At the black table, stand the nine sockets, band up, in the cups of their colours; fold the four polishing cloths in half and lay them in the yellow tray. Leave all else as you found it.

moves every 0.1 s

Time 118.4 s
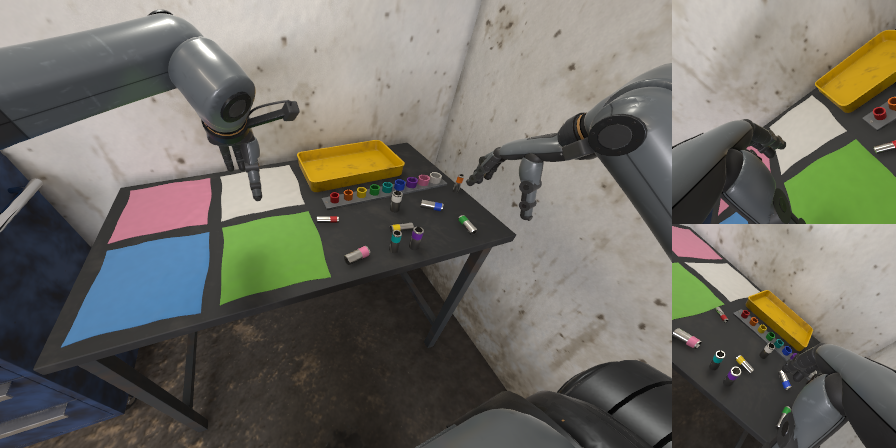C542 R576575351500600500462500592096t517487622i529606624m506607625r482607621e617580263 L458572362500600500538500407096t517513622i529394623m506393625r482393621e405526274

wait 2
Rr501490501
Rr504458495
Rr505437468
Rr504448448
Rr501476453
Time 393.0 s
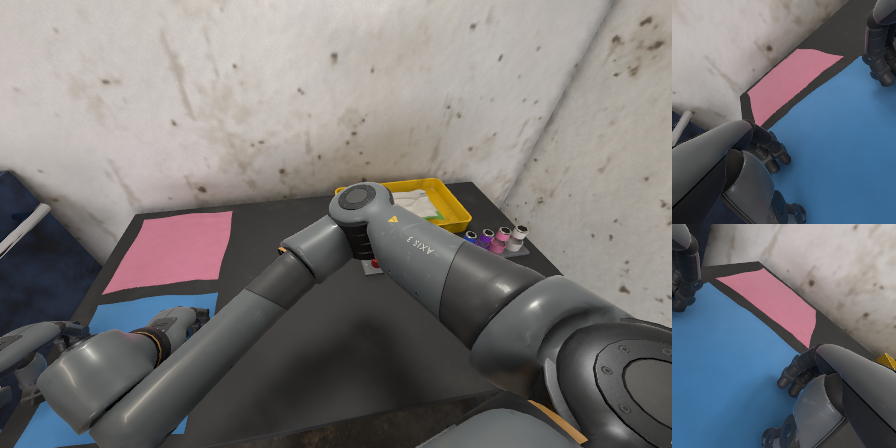C542 R429626299499600501487499599048t517514623i526579624m506579625r485579621e510565322 L382624295500600502512502401048t516486623i526421625m506421624r485420621e382571180

R500503501
R500504500t500501500
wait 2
Rt500505500i500495500m500495500r500495500 Lt501495500i500505500m500504500r500505500
R500503500
Rr500495500 Li500505500m500504500r500505500
Rt500505500i500496500m500495500r501494500 Lt501495500i499506500m500504500r500506500
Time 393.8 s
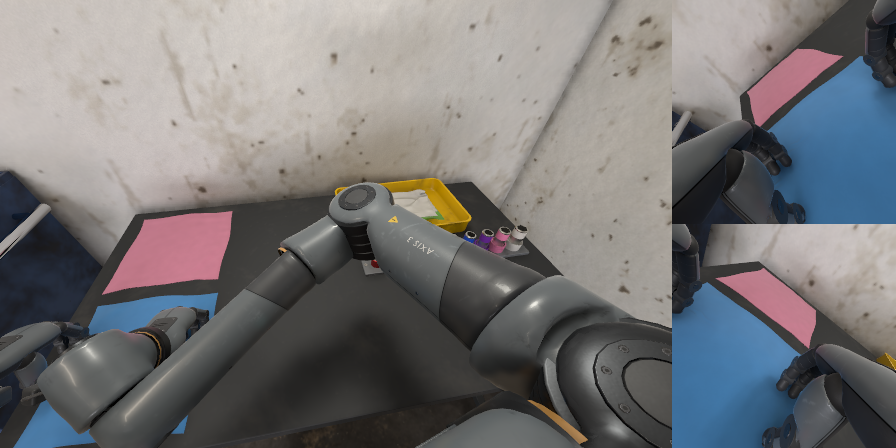C542 R429626299499600501487499599044t517515623i526575624m506576625r485575621e510565322 L382624295500600502512502401044t516485624i526425625m506424624r485425621e382571180

R501502501i500496500m500495500r501494500 Li499506500m500504500r501506500
Rt500501500i500496500m500495500r501494500 Lt501499500i499506500m500504500r501506500
R500503502i500496500m500495500r501494500 Li499507499m500504500r501506500
Ri500496500m500495500r501494500 Li499508499m500504500r501506500
Rt500501500i500496500m500495500r501494500 Lm500504500r501506500
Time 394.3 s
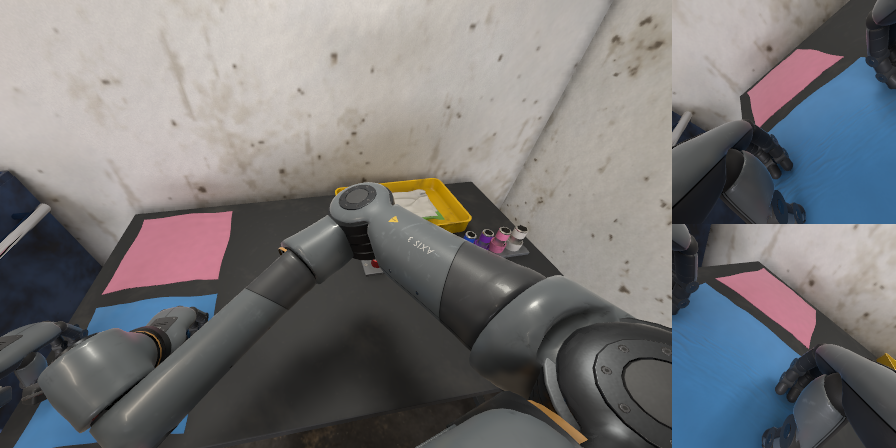C542 R429626300499600501487499599039t517514624i526569624m506571625r486565621e510565322 L382624295500600502512502401037t516485624i525432625m506430624r486434621e382571180

Ri500496500m500495500r501494500 Li500505500m500504500r501506500
Ri500496500m500499500r501494500 Li500504500m500504500r501506499
R500503499i500496500r501494500 Li500504500m500504500r501506499
Ri500496500r501494499 Li499505500m500504500r501506500
Ri500496500r501494499 Li499506500m500505500
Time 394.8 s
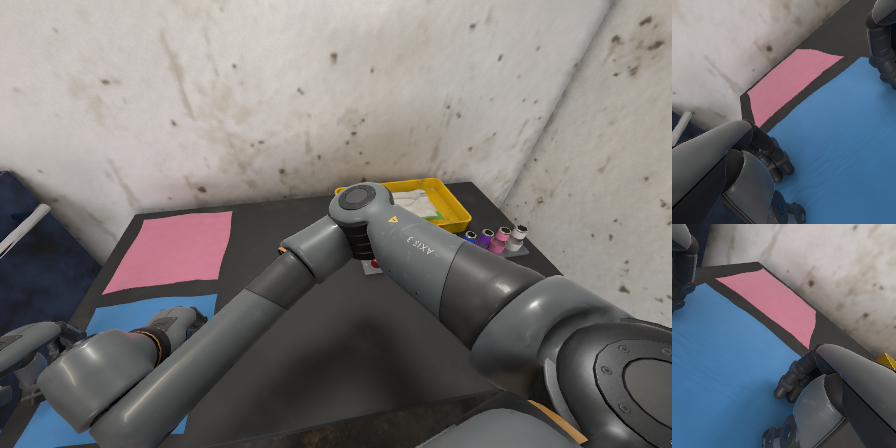C542 R429626300499600501487498599036t517514624i525563624m506571625r487556621e510565322 L382624295500600502512502401032t516485624i525437625m506436624r487444621e382571180

Ri500496500r501494500 Li499507499m500505500r500505500
Ri500496500 L500504498i500502499m500505500r501506500
Ri500495500r500495500 Lm500505500r501506500
Ri500495500 Lm500505500
Ri500495500 Lm500505500
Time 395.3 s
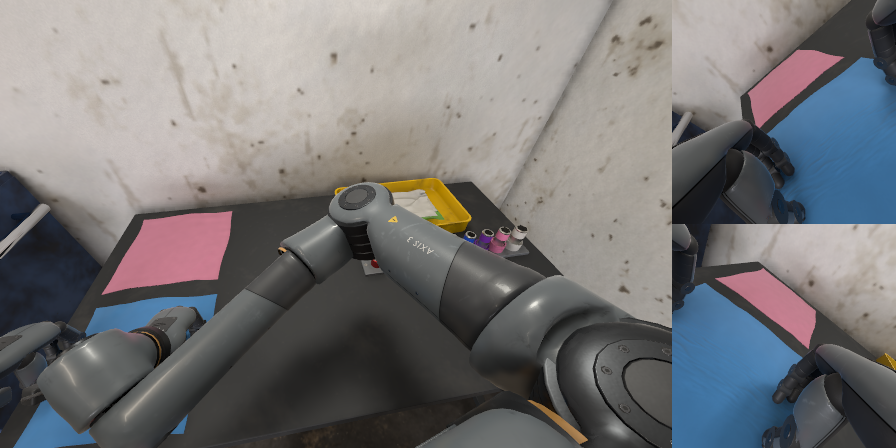C542 R429626300499600501487498599033t517514624i524557625m506571625r487548621e510565322 L382624295500600502512502401026t517483623i525438625m506444625r487451621e383571180

Ri499495500 Lm500505500
Ri499494500 Lm500505500
Ri499493499 Lt500496500m500501500r500498500
R501504499t501512499i500494498m500497499r499507500 Lt501481498i499507498m500504498r500497500
Rt502525495i499487494m500493498 L500504498499499499500t502469493i499514495m500508496
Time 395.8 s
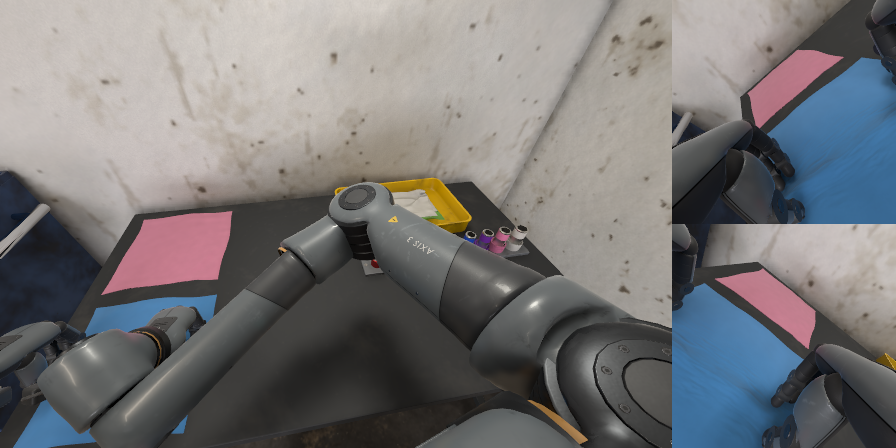C542 R429626300499600501487498599029t517515624i524551625m506570625r487549621e510565322 L382624295499600502512502401019t517479624i525441624m506447625r487451621e382571180

Rt503537490i499483491m500489497 Lt504462487i498520492m500512494r500499500
Rt504537488i499484492m500490497r500501500 Lt503470488m500510496r500502500
Ri499485493m500492497r500498500 L499501502i499513495m500509497r500503500
Rt504528489i499484492m500494498r500496500 Lt503476490i499514495m500509497
Rt504528488i499483491m500494499r500495500 Lt503475489i499515494m500509496
